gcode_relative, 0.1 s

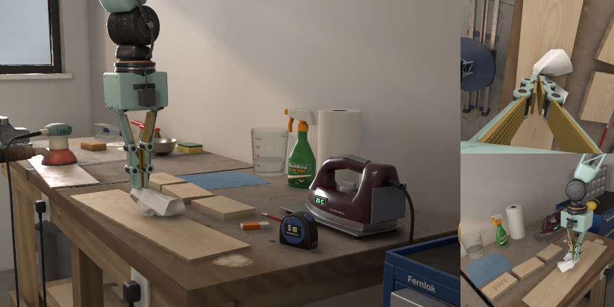R 591 211 96, 1 0 -100, 100 8 1, 2. Camera 114 -993 363, 50 85 -16, 86 -51 0

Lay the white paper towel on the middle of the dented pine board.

G91 G1 X-8.4 Y-1.1 Z-12.8 A0.0 B0.0 C0.0 S4.4
